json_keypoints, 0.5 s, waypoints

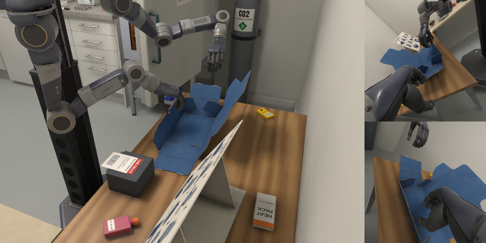R 377 77 899, 13 6 -99, 73 67 14, 30, tips 15 24 124, 21 69 125, 4 69 125, -12 70 122, -28 72 109. L 437 419 949, 2 -14 -99, -11 98 -14, 52, tips 15 -13 124, 21 -80 125, 4 -80 125, -12 -81 122, -28 -83 109. Base. Camera 792 -844 1507, -31 77 -56, 93 37 -1
{"right": {"points": [361.0, 69.0, 1018.1, 358.4, 59.9, 895.9, 394.7, 93.5, 902.9], "thumb": [14.8, 24.3, 124.4], "index": [21.1, 69.2, 125.3], "middle": [3.9, 69.2, 125.1], "ring": [-12.1, 70.1, 121.9], "little": [-27.8, 72.0, 109.3]}, "left": {"points": [435.6, 436.1, 1067.6, 433.5, 454.8, 943.8, 441.4, 384.1, 953.8], "thumb": [15.3, -13.2, 124.2], "index": [20.6, -79.9, 125.5], "middle": [4.3, -80.0, 125.4], "ring": [-12.5, -80.9, 122.0], "little": [-27.6, -82.9, 109.1]}, "base": [0.0, 0.0, 0.000]}

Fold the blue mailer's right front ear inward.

{"right": {"points": [320.5, 64.2, 1016.0, 322.4, 64.6, 893.4, 370.1, 75.5, 904.5], "thumb": [14.9, 24.0, 124.4], "index": [21.4, 69.3, 125.0], "middle": [4.0, 70.0, 125.2], "ring": [-12.1, 70.1, 122.0], "little": [-27.7, 71.6, 109.2]}, "left": {"points": [435.5, 436.1, 1067.4, 433.4, 455.0, 943.6, 441.4, 383.9, 953.6], "thumb": [15.4, -12.8, 124.3], "index": [20.5, -80.1, 125.5], "middle": [4.3, -80.2, 125.5], "ring": [-12.5, -80.7, 121.9], "little": [-27.6, -83.0, 109.0]}, "base": [0.0, 0.1, 0.000]}
